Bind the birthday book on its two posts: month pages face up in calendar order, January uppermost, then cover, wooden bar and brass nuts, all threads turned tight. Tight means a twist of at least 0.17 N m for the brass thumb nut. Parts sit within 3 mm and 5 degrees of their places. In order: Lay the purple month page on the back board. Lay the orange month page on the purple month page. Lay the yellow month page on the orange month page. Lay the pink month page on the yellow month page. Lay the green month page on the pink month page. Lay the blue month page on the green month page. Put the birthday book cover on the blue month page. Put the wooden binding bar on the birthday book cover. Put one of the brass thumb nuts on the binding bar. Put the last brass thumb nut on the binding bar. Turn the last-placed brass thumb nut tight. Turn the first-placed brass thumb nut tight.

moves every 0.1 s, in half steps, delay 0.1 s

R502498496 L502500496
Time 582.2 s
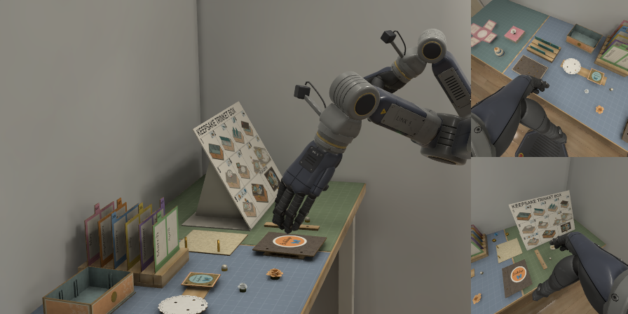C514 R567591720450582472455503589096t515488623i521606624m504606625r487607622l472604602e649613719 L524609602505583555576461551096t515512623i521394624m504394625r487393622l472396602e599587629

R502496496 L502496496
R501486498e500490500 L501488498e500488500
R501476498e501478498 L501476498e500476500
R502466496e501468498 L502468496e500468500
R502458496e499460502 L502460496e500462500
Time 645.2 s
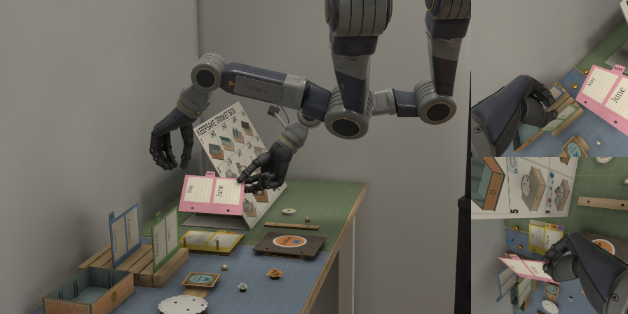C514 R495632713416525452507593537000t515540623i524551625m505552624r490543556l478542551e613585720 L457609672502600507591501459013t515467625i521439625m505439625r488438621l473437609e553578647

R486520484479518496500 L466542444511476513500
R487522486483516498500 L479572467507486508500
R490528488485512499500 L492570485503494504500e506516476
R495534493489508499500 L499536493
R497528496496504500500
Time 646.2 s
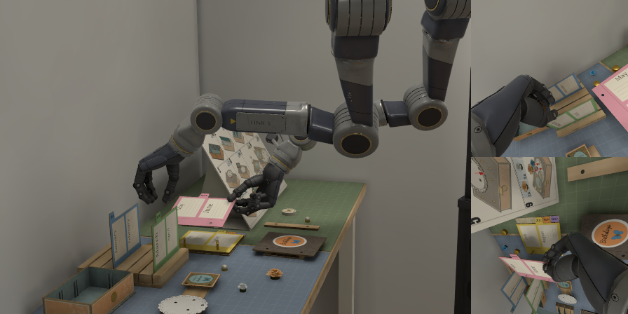C514 R491641711410520460513597519000t515540623i524551625m505552624r490543556l478542551e608586716 L451623664495599512595509471013t515467625i521439625m505439625r488438621l473437609e555583639

Rt502517493m500494497
L502500501
hold
hold
hold
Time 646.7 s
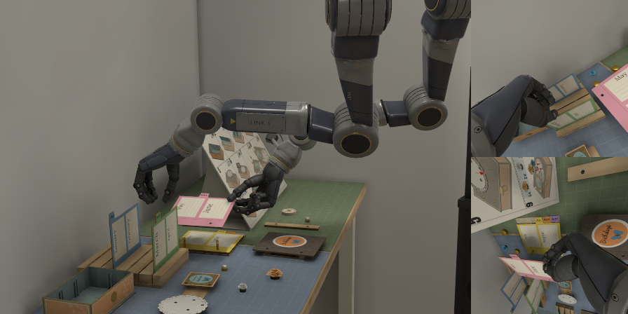C514 R491641711410520460513597519000t514540623i524551625m506552624r490543556l478542551e608586716 L451623664495599512595509471013t515467625i521439625m505439625r488438621l473437609e555583640

R506514514497500496500
R512530529494502495500
R515534535495502493500
R515532532495502493500e487490516
R511528526e485490515
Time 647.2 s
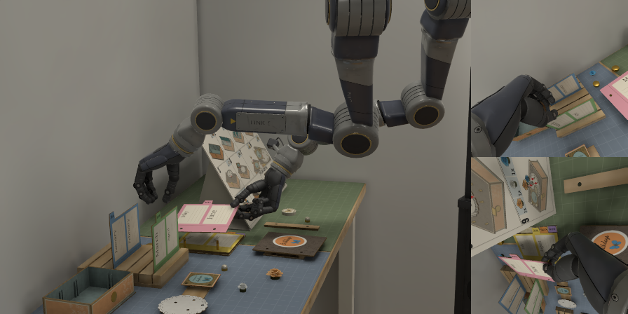C514 R493649718411523461519597515000t514540623i524551625m506552624r490543556l478542551e606585719 L451623664495599512595509471013t515467625i521439625m505439625r488438621l473437609e555583640

R508524515497500496500
R503514506
R502502501
hold
hold
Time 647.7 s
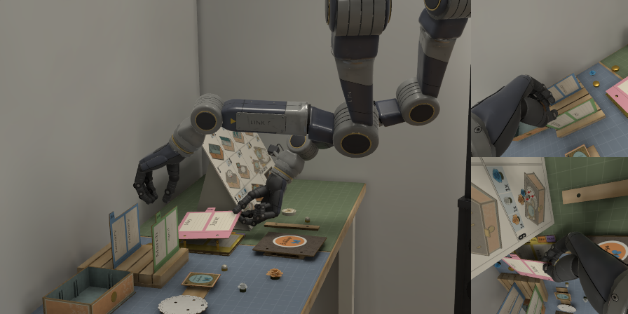C514 R494652720411524460520597514000t514540623i524551625m506552624r490543556l478542551e605584720 L451623664495599512595509471013t515467625i521439625m505439625r488438621l473437609e555583639

hold
hold
R501502498 L502524496
R501504498 L500546496
R501506498 L500546496502500501500
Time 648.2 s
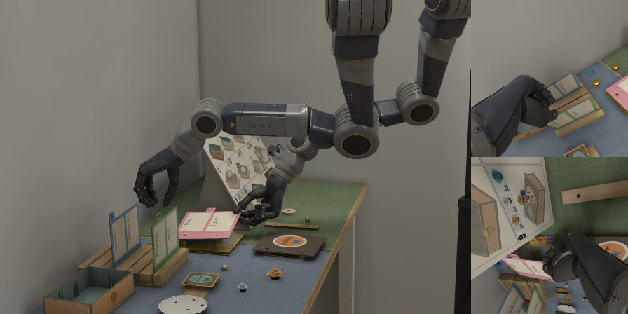C514 R494653720411524460520597514000t514540623i524551625m506552624r490543556l478542551e604584720 L451629664495599512595509471013t515467625i521439625m505439625r488438621l473437609e555584638

R502508496 L502534496
R502508496 L503526499
R501508498 L501520498
R503510499
R503510499 L501502498
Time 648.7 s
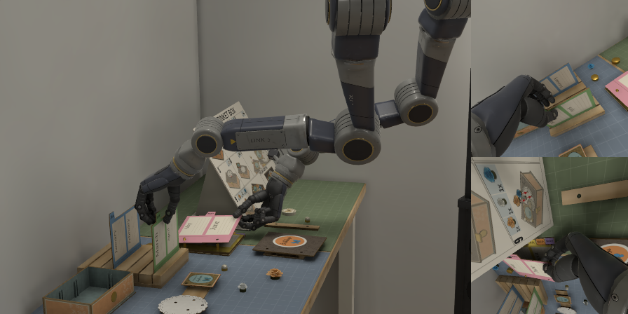C514 R494656720411524460520597514000t514540623i524551625m506552624r490543556l478542551e603584719 L451635664494599513595509471013t515467625i521439625m505439625r488438621l473437609e555585635

R501506498
hold
hold
hold
Rt501516494i497490496
hold
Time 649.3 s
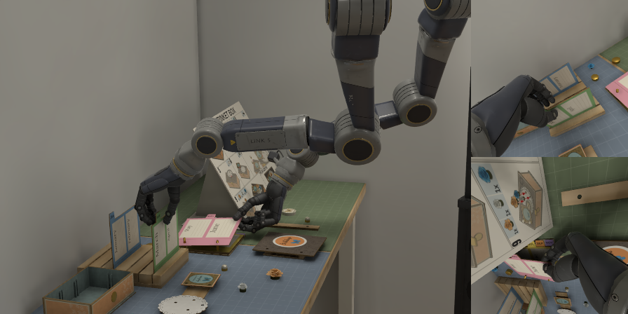C514 R494657720411524460520597514000t514540624i523551625m506552624r490543556l478542551e603584719 L451635664494599513595509471013t515467625i521439625m505439625r488438621l473437609e555585635

R503498499
hold
R503498499
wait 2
R501502498502500496500 Lt500494500i500505500m499505500r500504500l500504500
R501506498503500490500 L501500498
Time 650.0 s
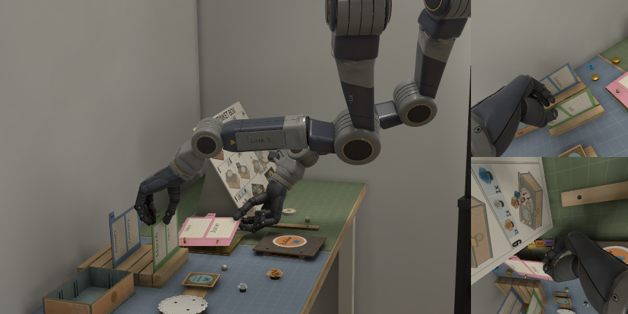C514 R494657720412526461522596515000t514539624i523550625m506552624r490543556l478542551e602584719 L451635664494599513595509471008t515464625i521442626m504442625r488440621l473439609e555585635

R501510498506500485500 L501502498t500494500i500506500m500505500r500504500l500504500
R501510498509500482500 Lt500496500i500506500m500505500r500504500l500504500
R499510497509500482500 Lt500500499i500506500m500505500r500504500l500504500
R499508497507500481500 Lt500495498i500502499m500500499r500507500l500507500
R499506497507500481500 Lt501488496i500503498m500500499
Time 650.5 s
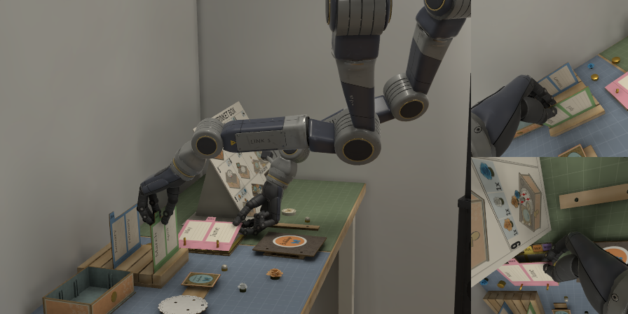C514 R494661721417542463536591521000t514540624i523550625m506553625r490543556l478542551e596581722 L451636664494599513595509471000t515462625i521448626m504447625r487447621l472445609e555585635

R499504497508500484500 Lt502481493i499507496m501502498
R501502498506500489500 Lt502477491i499507495m501503498r501503499
Lr501504498
Li500509495m500504499l500501500
L501498498t502479492
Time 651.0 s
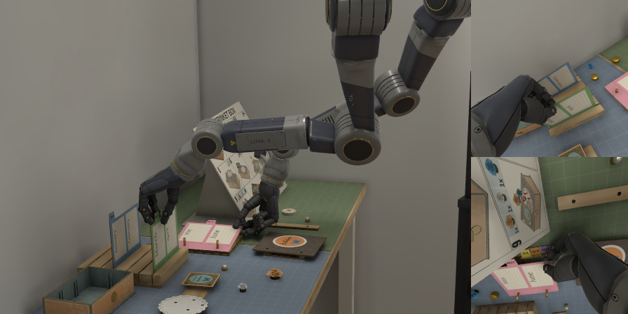C514 R494662721421550465544587524000t514540624i523551625m506553625r490543556l478542551e592579723 L451636664495599513595509471000t515460624i521448625m504447624r487448622l472449609e555585635

hold
Rt503516494
R500500496
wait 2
R499500497502500496500t502512496i499492497m500495498 L501480498
R499498497504500493500t501504499i500497499m500498499 L501460498
R501494498506500489500t500499500i500501500m500501500 L501444498e499486524
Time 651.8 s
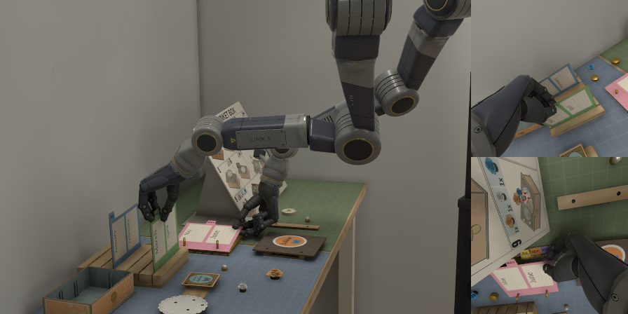C514 R494662720422552465546585525000t514539624i524551626m506553625r490543556l478542551e591578724 L451631664494599513595509471000t515460624i521448625m504447625r487448622l472449609e555585636

R504492497506498488500t500498500i499502500m500502500 L502436501
R514492503507500483500t500497500i500503500m500503500 L513430514497506496500
R528490512507500481500t500496500i500504500m500504500e494484520 L525430529493514492500
R541484517507500486500t500494500i500509500m500506500r500500503l501498503 L538454545489522487500
R548476521506498492500t501496501i500507500r500499504l501497505 L545480557488526485500t502481492m500505497
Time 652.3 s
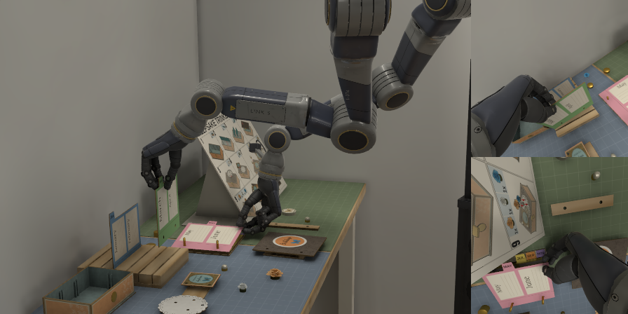C514 R500660723430565469557576530010t514534624i523558626m506559625r490543557l478542551e591575728 L456615670501600508592502461000t516459624i521447625m504448625r488449621l472450609e554580644

R541462517509488500500r500498507l500499503 L549492562487528482500
R529446513513476509500r500499504l500499505 L551492563487530482500e491472534
R521440511516472513500r500501503 L551492563487530482500e491470534
R520440513517472516500r500500502l501499504 L549494562487530482500e489472530
R521440511517472516500e549484523 L549494562488530485500e487472529
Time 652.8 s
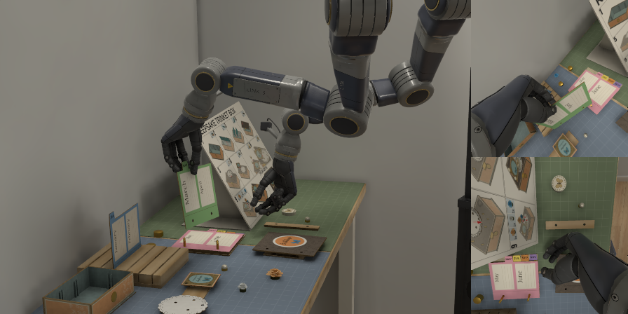C514 R508646727432564463543575550016t515532625i523562626m506562625r490542564l478539559e606574733 L470613687518598492577481439000t516459624i521447625m504448624r488450621l472450609e552573652

R519438510515472515500r500499501 L549494562488528485500e487470529
R519440510516470513500r500499501 L549494562487528482500e484468530
R519440510516470513500r500499501 L549494562487530482500e480464530
R519438510515472515500r500500501 L549494562489530483500e478462529
R519440510515472515500 L551494563489528483500
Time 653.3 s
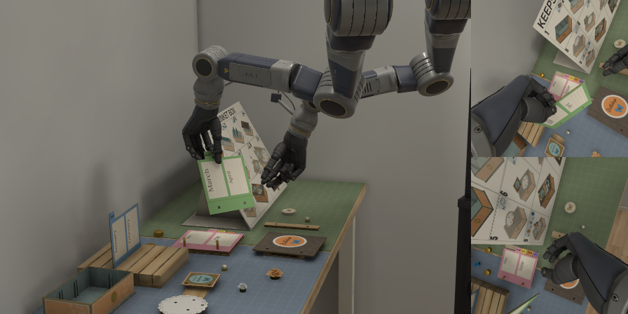C514 R514628731436561454514569571016t515532625i523562626m506562625r490540566l479539560e620568739 L486612706530591471549460423000t516459624i521447625m504448624r488450621l472450609e548564660

R520440508515472515500 L552494561488528485500
R519438510515472515500 L547494556488528485500t500481492
R519438510515470515500e539462520 L528494533494516490500
R518440509517470516500e537456519 L510496507499504497500
R519438507517472516500e536456517
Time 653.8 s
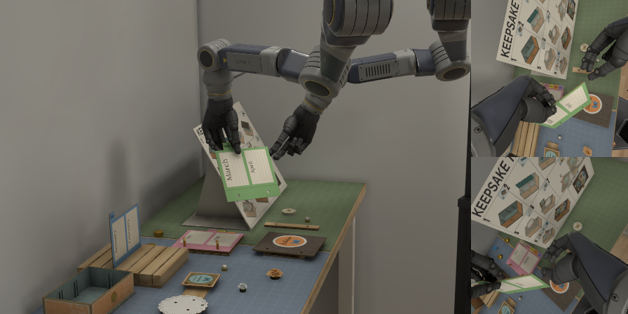C514 R519613734441560446487559580016t515532625i523562626m506562625r490540566l479539560e632559744 L494610716532586460533450420000t516459624i521447625m504448624r488450621l472450609e542557664

R518442505516472513500
R503464490514476512500
R487486477511480510500
R485498481506488505500
hold
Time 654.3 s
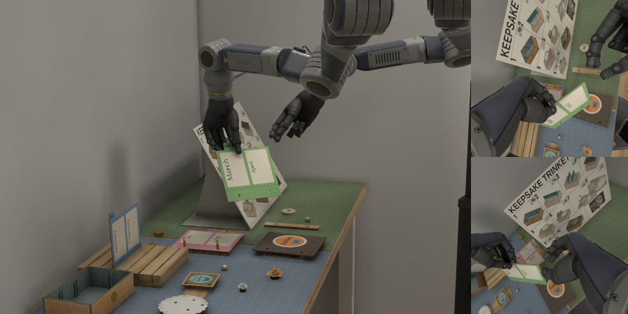C514 R520605732446561442465547581016t515532625i523562626m506562625r490540566l479539560e635554746 L494610716532586460533450420000t516459624i521447625m504448624r488450621l472450609e542557664

R500498496
hold
hold
hold
hold
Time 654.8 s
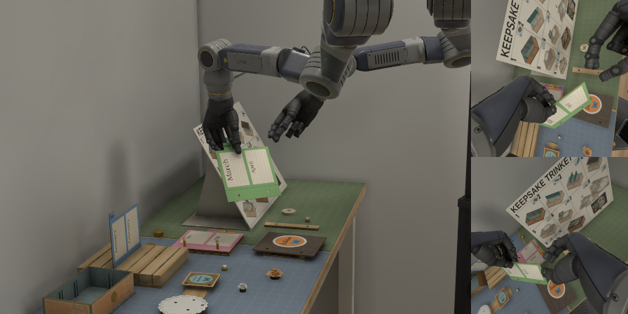C514 R520605732446561442465547581016t515532625i523562626m506562625r490540566l479539560e635554746 L494610716532586460533451420000t516459624i521447625m504448624r488450621l472450609e543557664

L498500495
hold
hold
L502498496
hold
R496506495499498502500t500496500i500504500m500504500 L502498496
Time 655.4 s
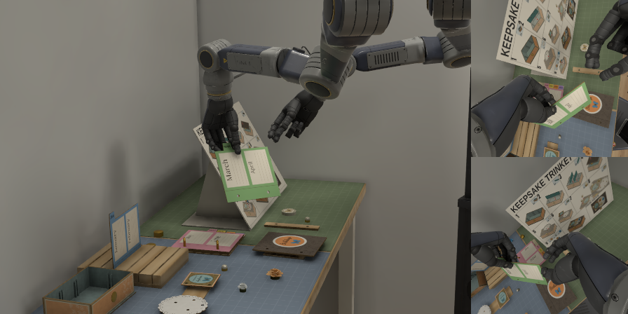C514 R519605732446561441465547581016t515532625i523562626m506562625r490540566l479539560e635554746 L494611716532586460533451420000t516459624i521447625m504448624r488450621l472450609e543557664

R484520492495494504500
R476528485495494504500
R475526478
R478524473m500501500
R479522471e474520493
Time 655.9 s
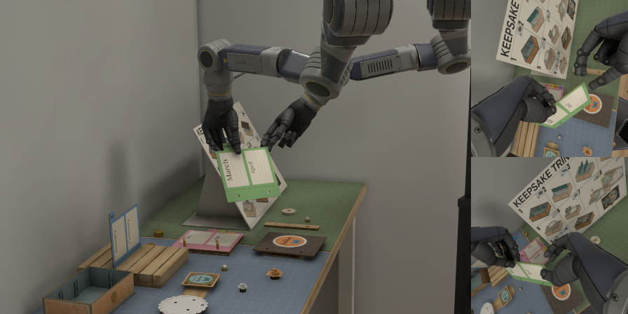C514 R514611728447558438461548579023t515528625i523566626m506566625r490540566l479539560e630559744 L494611716532586460533450420000t516459624i521447625m504448624r488450621l472450609e543557664

R483516476e479514496
R493508487e489506499
hold
hold
Rt500506500i500494500m500495500
R500498496t500507500
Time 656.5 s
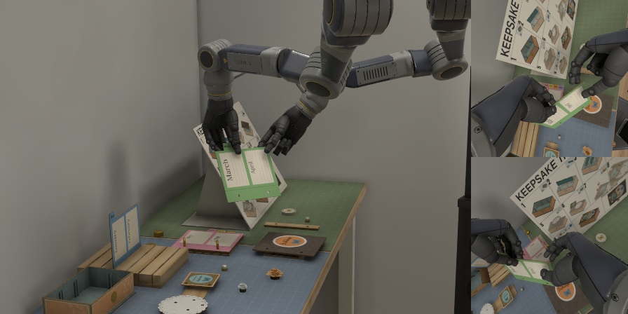C514 R512614725447558438461548579023t515528625i523566626m506566625r490540566l479539560e627561744 L494611716532586460533450420000t516459624i521447625m504448624r488450621l472450609e543557664

R498500495t500507500i500493500m500494500 Lt499482493m501505497
Rt500506500i500493500m500494500
Rt500506500i500493500m500494500
Rt500506499i500493499m500494499
Rt500506499i500495499m500494499
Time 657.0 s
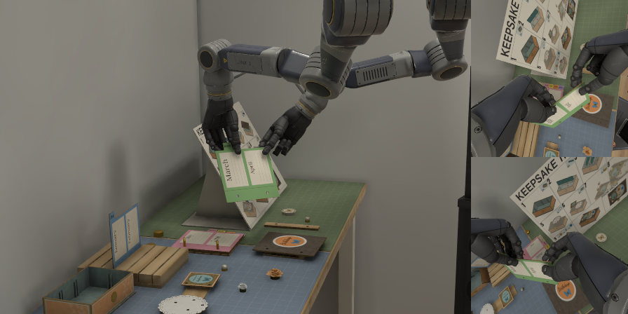C514 R511614725447558438461548579003t515538625i524554626m506556626r490540566l479539560e627561744 L494611716532586460533451420000t515459624i521447625m505449624r488451621l472450609e543557664

Rt500503499i500498499m500497500
Rt501510497i499496499m500498499r500500499l500500499
Rt502518494i498492497m500495497r500500497l500500498
Rt503522491i497490496m499492495l501500497 Lt500486495i499509497m500504498r500501500
Ri497490495r500500497 Lt500495498i500503499m500501499
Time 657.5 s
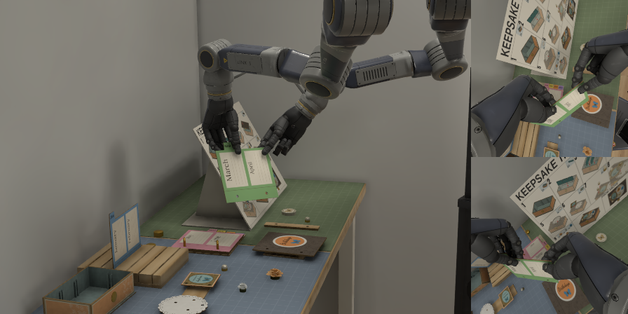C514 R511614725447558438461548579000t515541625i524552626m506554625r490540563l479539558e627561744 L494611716532586460533451420000t516459624i521446626m505449624r488451621l472450609e543557664

R501498498i497489495m499491495r500500497l501501497 L499496497t500501500i500499500m500499500r500499500l500499500
L498492499t500502500i500498500m500498500r500497500l500497500
Rr500500497l500500498 L497490501t499503500i500497500m500497500r500496500l500496500
Rl500500498 L493478505t499504500i500496500m500496500r500495500l500495500
R500500496497502501500r499501497l500500498 L485466508t499505500i500495500m500494501r500491500l500491500
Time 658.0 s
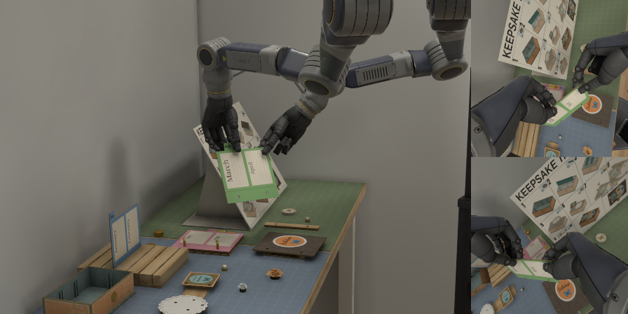C514 R511614725447558438462548579000t514541624i523552625m506554625r491540559l479539554e627561744 L493607717532586460533450420006t515464625i522442626m505444624r488446621l473444609e541555665

R492508489488510498500 L472464501503494504500l500492500
R483518484478518495500l500501498 L458468489505488507500m499497501r500495501l500494500
R481524481474522493500 L445482467510482512500
R482524482474524493500r500501499l500501499 L435498448513476514500e503520490
R482522484474524493500 L431508437512472515500m500499500
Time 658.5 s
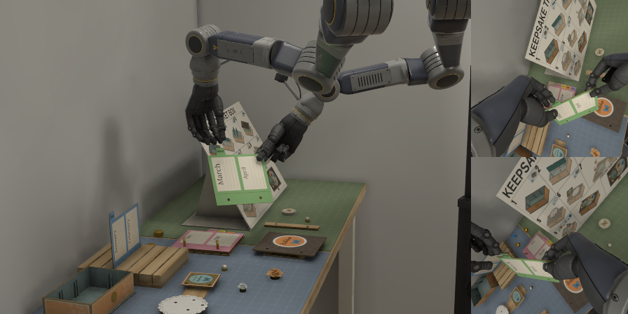C514 R507619722439548438476564573000t514541624i523552625m506554625r490541557l478541551e623568739 L480602712530591470547459422012t515467625i521439626m504440625r488439622l473437609e540556665

R482524482472524492500 L430510436512470515500
R482524482471524494500r500501499l500501499 L428510435514470516500
R482522484474524493500e476518485 L428510435513472518500
R481522481474522493500 L430510436513472518500
R481522481474522493500 L430510439514470516500e491518486
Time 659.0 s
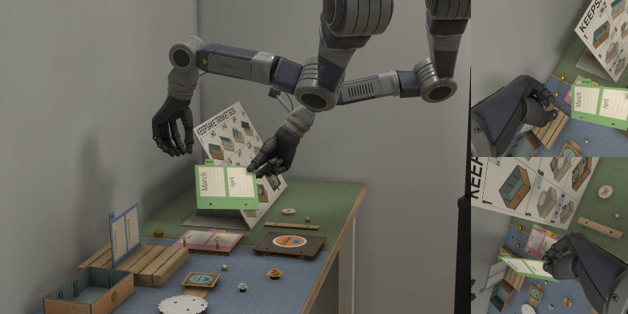C514 R501626717427536442498584554000t514541624i523552625m506554625r490543556l478542551e617574734 L458606694519598491575480437013t515467625i521439626m504439625r488439622l473437609e539564659

R482524482474524493500 L430510436514470516500e489514487
R482522484473524495500 L430510436511472517500
R482522482473522495500 L431510437511472517500
R484522483474522493500 L431512437513470518500
R484520483476522494500 L432516440513470518500
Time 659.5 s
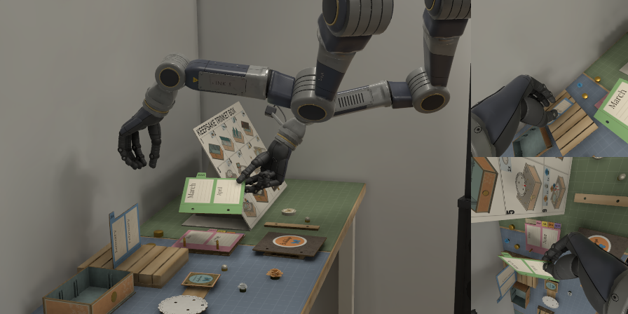C514 R496631714418527450512594532000t514541624i523552625m506554625r490543556l478542550e612579728 L439609679505600506590498457013t515467625i521439626m504439625r488439622l473437609e535569654

R486520484478520495500 L437528444512474515500e482512484
R487520486480518494500 L458556460510482512500e487514482
R489522487482516495500 L480578478503490506500
R491530491486510497500 L495556493501496503500
R497536494492506498500
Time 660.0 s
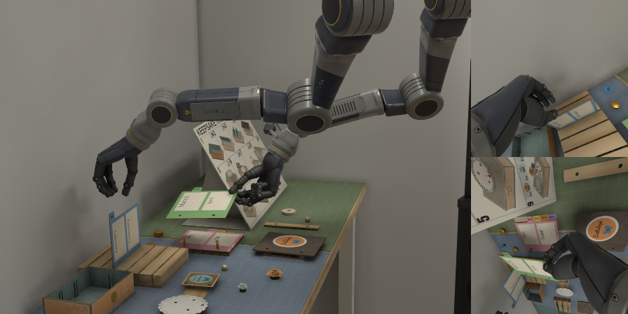C514 R491639711412523459520597511000t514541624i523552625m506554625r490543556l478542550e607582724 L428623671495599512595508471013t515467625i521439626m504439625r488439622l473437609e532573649

R500522496496504500500e489500499
R501506498
hold
R503498499
L501500498
hold
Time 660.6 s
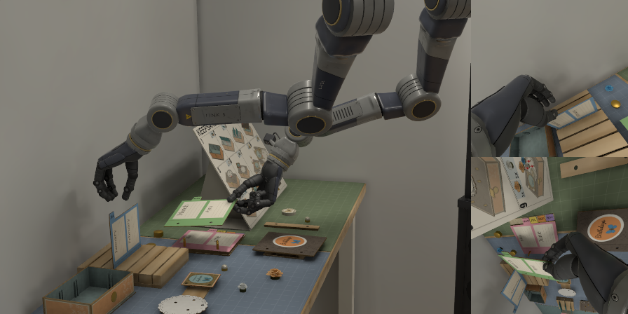C514 R491641711411522460520597510000t514541624i523552625m506554625r490543556l478542550e606582724 L428623671495599512595508471013t515467625i521439626m504439625r488439622l473437609e533573649

R503506506
R507522522502498501500
R511532531501498503500
R512534533501498503500
R510532528501498503500
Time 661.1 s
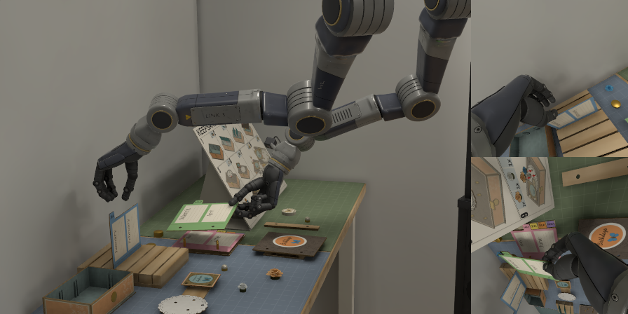C514 R493648717411522459519598511000t514541624i523552625m506554625r490543556l478542550e605582723 L428623671495599512595508471013t515467625i521439626m504439625r488439622l473437609e533573649

R506528519502498501500
R504518509
R504506502
R503500499
hold
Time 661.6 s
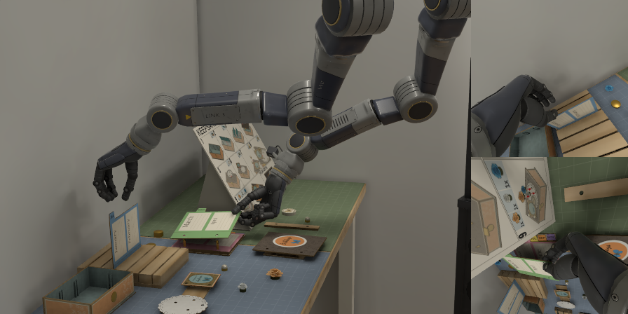C514 R494652720412521458518598512000t514541624i523552625m506554625r490543556l478542550e604583722 L428623671495599512595508471013t515467625i521439626m504439625r488439622l473437609e533573649

hold
hold
hold
hold
R503496499
hold
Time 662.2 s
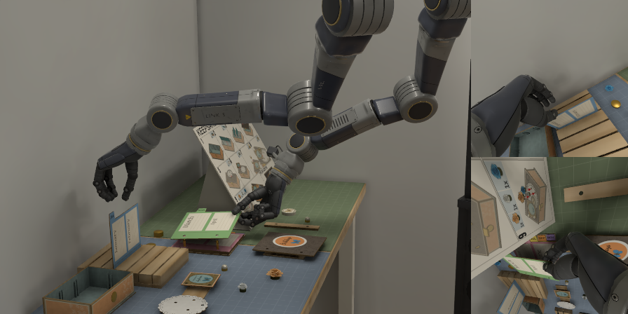C514 R494652720412522458518598512000t514541624i523552625m506554625r490543556l478542550e604583722 L428623671495599512595508471013t515467625i521439626m504439625r488439622l473437609e533573649

hold
hold
R501500498 L499524497501500498500
R501504498501498503500 L496546498
R501506498 L499546497499500497500
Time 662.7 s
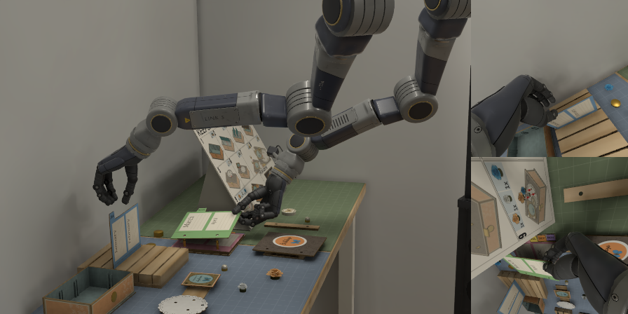C514 R494653720412521458518598512000t514541624i523552625m506554625r490543556l478542550e604583722 L428628671496599512595507471013t515467625i521439626m504439625r488439622l473437609e531574648

R502508496500500500500 L501532498
R502508496 L501524498
R501508498 L504520497
R501510498 L504510497
R503510499
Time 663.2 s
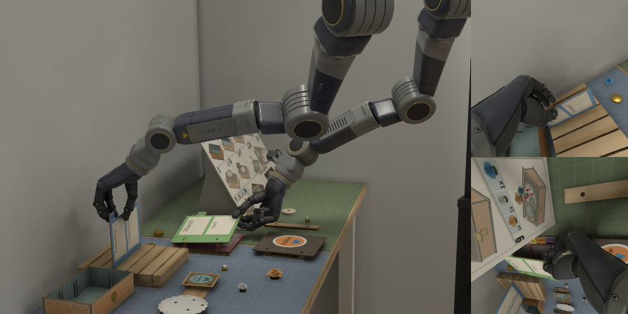C514 R493655720412521458518598512000t514541624i523552625m506554625r490543556l478542550e602583721 L428635671497599512596507471013t515467625i521439626m504439625r488439622l473437609e530575646

R503506499 L501500498
hold
hold
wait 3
L502498501
hold
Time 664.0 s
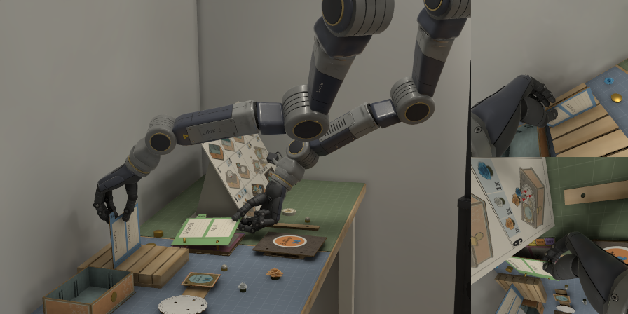C514 R493656720412521458518598512000t514541624i523552625m506554625r490543556l478542550e602583720 L428635671497599512596506471013t515467625i521439626m504439625r488439622l473437609e530575646

hold
hold
R502502496502500496500 Lt500494499i500507499m500505500r500505500l500504500
R502506496505500491500
R501508498507500486500 L501500498t500495500i499506500m500505500r500505500l500504500
R499508497509500482500e472480524 L501500498t500501500i499505500m500505500r500505500l500504500
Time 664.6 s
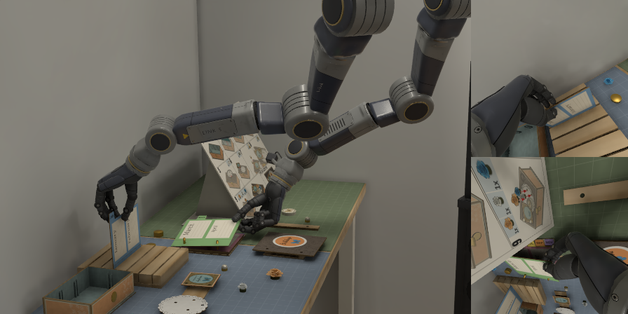C514 R494658720413526459522596514000t514541624i523552625m506554625r490543556l478542550e600582722 L428635671497599512596506471005t515464624i521445625m504444625r488444622l473440609e530575646

R499508497508500480500 Li500505500m500505500r500505500l500504500
R499508497507500481500 Lt500497499i500501499m500499500r500506500l500507500
R501506498509500482500 Lt501490497i500503498m500500499
R501504498509500482500 Lt502483494i499506497m500501498
R502504496506500488500 Lt502479492i499508497m500504498r500504498
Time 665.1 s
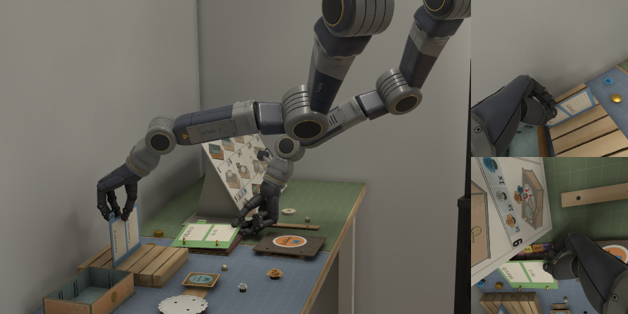C514 R493660720419544462538590522000t515541624i523553626m506554625r490543556l478542550e592577726 L428635671497599512596506471000t515463624i521449624m504447625r487449623l473448609e530575646

hold
Lt502481493i500508496
Lr501505498
Rt502515495i498491497m500493497 L501496498
R502502496502500496500t501505499i499497499m500498499 L501480498
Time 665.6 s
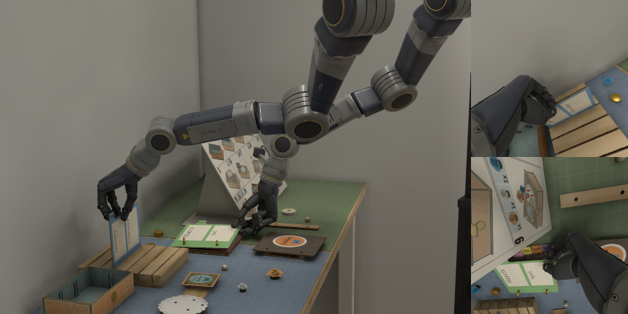C514 R493661720420548463542588523000t515541624i524553626m506553625r490543556l478542550e591576727 L428635671497599512595506471000t515462624i521450624m504448624r487449623l472448609e530575646

R502500496504500493500t500499500i500501500m500501500 L501460498
R502496496503498490500t500498500i500502500m500503500 L500446500e502484517
R504494497505498487500t500497499i500503499m500504499 L504438502e502482522
R514494503508500484500t500497499i500504499m500504499 L519430512497506496500e507482522
R527490509509500482500t500493500i500508500m500508500r500500503l500498504 L536430521495514493500t501483493i498511496r501502499e510480523
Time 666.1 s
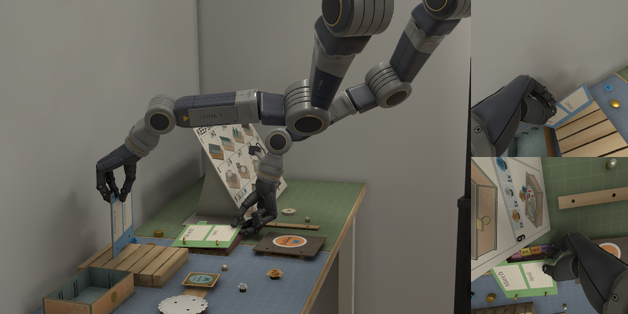C514 R495660721427560466552580528007t515537624i524558625m506558624r490543556l478542551e588574728 L430619673499599511595505468000t516460624i522448625m504449624r487451622l473449609e532572650

R542484520507500486500i500506500m500505500r500499504l500499503 L557452537490520488500
R548476521505498491500r500498507l501498505e535490527 L573478550488526485500
R543462518508488502500r500499504l501499503e545488530 L580490555488530485500
R528446515515478510500m500500501r500501503e551486531 L578494554487530482500
R521440511516472513500r500500502l500500502e550484529 L578494554487530482500
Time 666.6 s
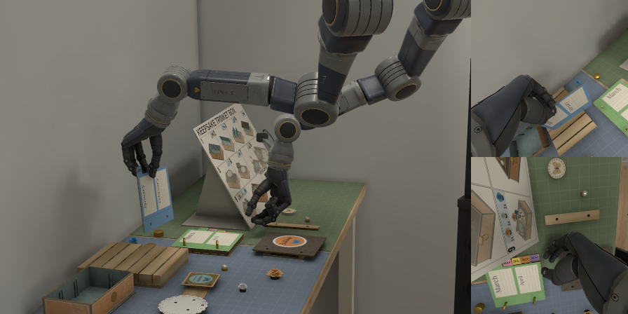C514 R506650726432563464549577542016t515531625i523562625m506563625r490542563l479539556e598570736 L451614687514599497583487445000t515460624i520448625m504449624r488451622l473449609e538569655

R521440511516472513500e550482526 L577494551486530484500
R521440511517472516500r500500502l500500502e548480525 L577494551489530483500
R522440509517472516500r500500502e546478524 L578494554489530483500
R521440511515472515500r500499501l501500502e544474523 L580492555486530484500
R521440511516472513500r500499501e543472520 L578492554486528484500
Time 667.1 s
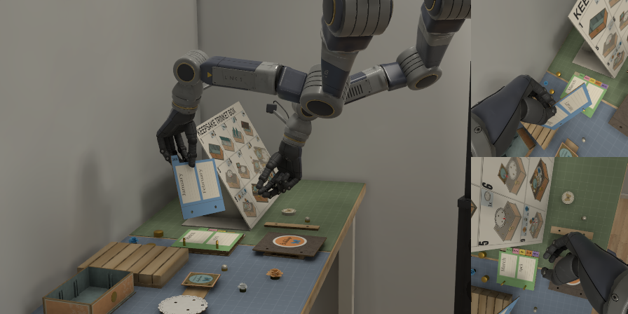C514 R512634729434560455524573564016t515531625i523562625m506562626r490541566l479539559e613565743 L473612702526594479560467427000t515460624i520448625m504449624r488451622l473449609e542565659

R521440511518472514500e542470520 L579494552489528483500
R519440510517472516500e542466520 L579494552489530483500
R519440510515472515500 L579494552489530483500
R519440510516472513500 L572494549488528485500t500483494i500512495
R520440508518472514500 L544496528494516490500
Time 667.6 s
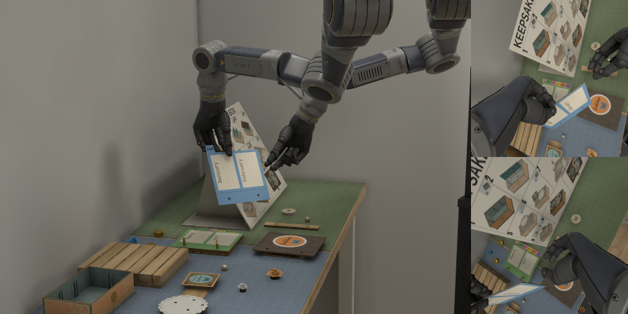C514 R517619732439560448499564576016t515531625i523562625m506562626r490540566l479539560e625555748 L492611715531587461535451420000t515460624i521448625m504449624r488451622l473449609e543558664

R520440508517472516500e537454515 L512498506499504497500
R520438508515472515500 L502498496
R517442507516472513500
R502464492514476512500 L500498496
R487488477511480510500
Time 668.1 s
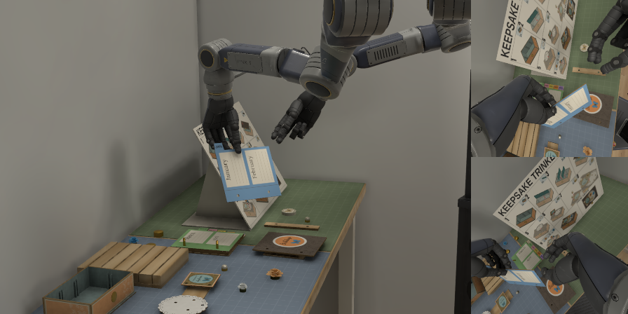C514 R521605734445561443471550581016t515531625i523562625m506562626r490540566l479539560e634544750 L494610716532586460533451420000t515461624i522448625m504449624r488451622l473449609e543557664

R486498479506488505500
hold
R500498496
hold
hold
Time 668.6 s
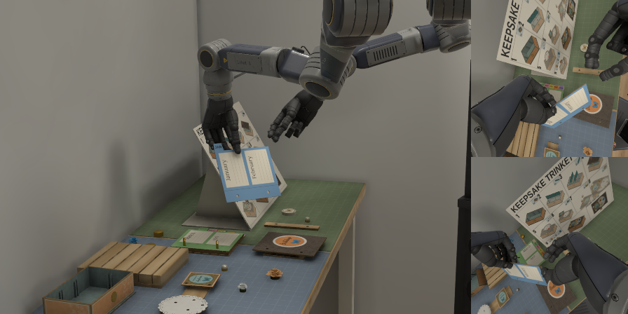C514 R520605732447561441465547581016t515531625i523562625m506562626r490540566l479539560e633545750 L494610716532586460533451420000t515461624i522448625m504449624r488451622l473449609e543557664

hold
hold
L500500496
hold
R500500496
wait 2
R493512487498500504500t500496500i500504500m500504500
